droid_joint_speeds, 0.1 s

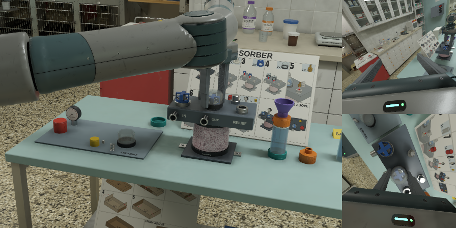R joints 101 52 -99 70 -84 92 -46, 690 -491 172, 0 0 -100, 89 -45 0, 56. L joints 57 35 -10 138 -124 89 20, 601 182 443, 83 -51 -20, -55 -82 -17, 128. Torso joints 673. Base. Camera -390 -825 575, 85 37 -37, 41 -91 3

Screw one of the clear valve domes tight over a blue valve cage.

[0.03, -0.01, -0.06, -0.01, 0.03, -0.02, 0.91, 0.58, -0.01, 0.00, 0.00, 0.00, 0.00, 0.00, 0.00, 0.00, 0.002, 0.000, 0.000, 0.00]
